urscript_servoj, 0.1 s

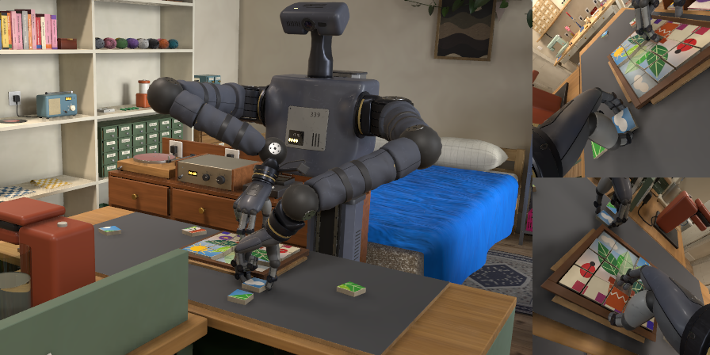R joints 99 11 -116 128 -125 83 -53, 372 0 42, -11 1 -99, 99 -6 -11, 55, tips 15 12 124, 24 83 126, 6 82 125, -10 42 58, -22 41 53. L joints 87 33 -107 68 132 -57 -76, 588 130 25, 0 0 -100, 7 100 0, 41, tips 15 -20 124, 23 -76 125, 6 -76 125, -10 -40 62, -21 -40 56. Torso joints 695. Base. Camera 1718 781 540, -85 -48 -22, -50 87 3
servoj([1.7242, 0.1948, -2.0195, 2.2270, -2.1755, 1.4501, -0.9210]) # right
rq_move(109) # right
set_thumb([0.015, 0.012, 0.124]) # right
set_index([0.024, 0.083, 0.126]) # right
set_middle([0.006, 0.082, 0.125]) # right
set_ring([-0.010, 0.042, 0.058]) # right
set_little([-0.022, 0.041, 0.053]) # right
servoj([1.5153, 0.5712, -1.8596, 1.1915, 2.3089, -0.9981, -1.3261]) # left
rq_move(145) # left
set_thumb([0.015, -0.020, 0.124]) # left
set_index([0.023, -0.076, 0.125]) # left
set_middle([0.006, -0.076, 0.125]) # left
set_ring([-0.010, -0.040, 0.062]) # left
set_little([-0.021, -0.040, 0.056]) # left
set_torso([0.695])
set_base([0.000, 0.000, 0.0000])

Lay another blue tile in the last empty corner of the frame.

servoj([1.7464, 0.2054, -1.9977, 2.2443, -2.1412, 1.4716, -0.9117]) # right
rq_move(92) # right
set_thumb([0.015, 0.009, 0.124]) # right
set_index([0.024, 0.085, 0.126]) # right
set_middle([0.006, 0.085, 0.125]) # right
set_ring([-0.010, 0.041, 0.063]) # right
set_little([-0.021, 0.040, 0.057]) # right
servoj([1.5257, 0.5755, -1.8568, 1.2005, 2.3055, -1.0035, -1.3152]) # left
rq_move(184) # left
set_thumb([0.016, -0.034, 0.122]) # left
set_index([0.023, -0.069, 0.124]) # left
set_middle([0.006, -0.068, 0.123]) # left
set_ring([-0.010, -0.040, 0.059]) # left
set_little([-0.021, -0.040, 0.055]) # left
set_base([0.000, 0.000, -0.0003])
